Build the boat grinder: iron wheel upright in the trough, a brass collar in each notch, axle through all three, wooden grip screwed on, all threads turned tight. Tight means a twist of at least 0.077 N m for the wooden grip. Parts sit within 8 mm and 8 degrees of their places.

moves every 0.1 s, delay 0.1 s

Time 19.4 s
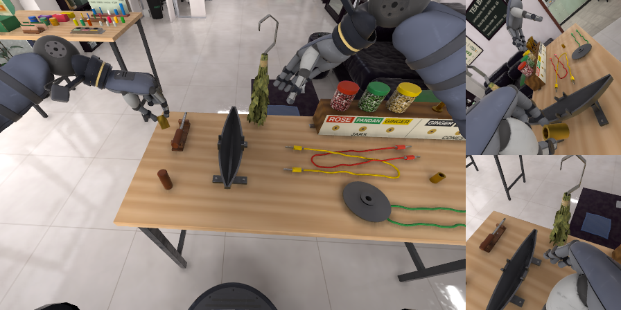C550 R526563352444579473497530595096t515488623i521606624m504606625r487607622l472604602e609560298 L449585356527596507405528487009t515471624i516438625m507455563r490457556l478458551e374563286

R486484483479507533500e511518485
R486476484476507535500e510517485
R486469485473507537500e508517486
R488462488469507539500e505519488
R492456492465506542500e503520489
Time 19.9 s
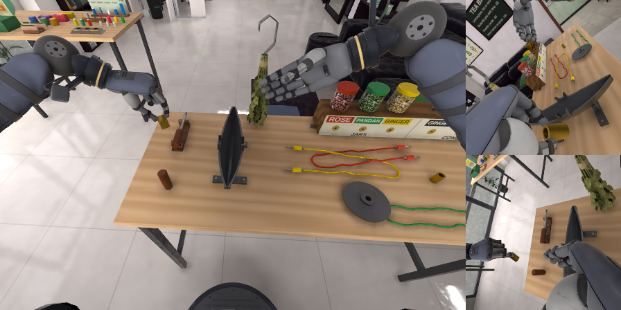C550 R517551342409517462479560577096t515488623i521606624m504606625r487607622l472604602e615569290 L449585356527596508405528487009t515471624i516438625m507455563r490457556l478458551e374563286

R499453498460505543500
R508454506456503544500
R519459514453502545500
R529468522450500544500e499524487
R537481530447498544500e499521486 Lt500482494
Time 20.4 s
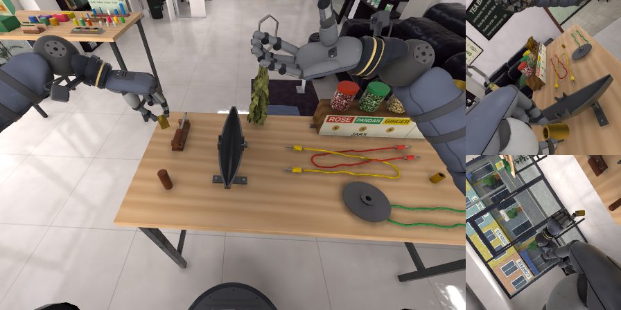C550 R520523345431428495430566528096t515488623i521606624m504606625r487607622l472604602e615581285 L449585356527596508405528487009t515471624i516438625m507455563r490457556l478458551e375563286

R542496535445496544500
R543512537444495544500
R541528537444493544500
R537544533444492544500
R532557527444492544500
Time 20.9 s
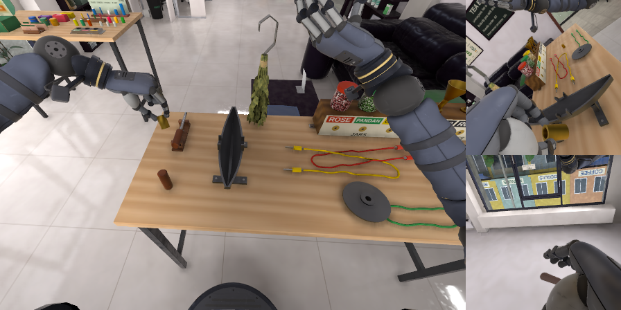C550 R542522364487428568401504486096t515488623i521606624m504606625r487607622l472604602e614593277 L449585356527596508405528487009t514471624i516438625m507455563r490457556l478458551e374563286

R525567519444493542500e497520480
R518574511446496538500e497518481
R513575503450499530500e498514483
R513571498455502520500e499509486 Lt503482494
R516564493460504509500e501504490
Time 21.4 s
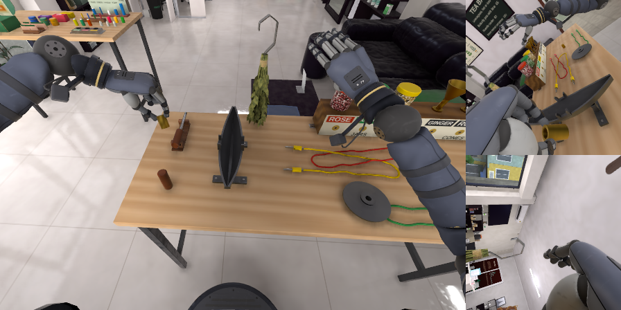C550 R557564376499530596433428521096t515488623i521606624m504606625r487607622l472604602e614602266 L449584356527596508405528487009t514471624i516438625m507455563r490457556l478458551e374563286

R521557490465504500500e504499494
R526551487469504495500e506495496
R529544483471504493500e508492496
R531537478472503493500e509490496
R531531474473502494500e509489496
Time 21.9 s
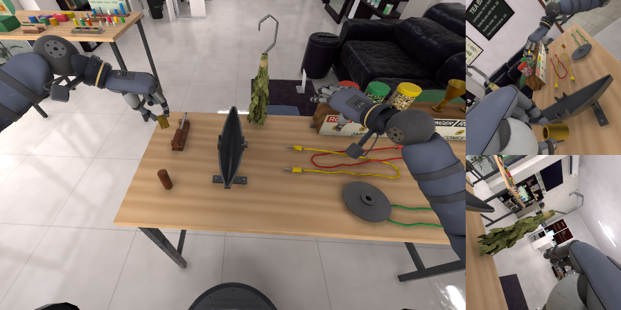C550 R569596369504581559439456566096t515488623i521606624m504606625r487607622l472604602e616601262 L449584356527596508405528487009t515471624i516438625m507455563r490457556l478458551e374563286

R530525472474501495500e509489496
R528519471476501495500e509489497
R525515470478500496500e508490497
R522510471480499497500e507492496
R519507472482499498500e506492497
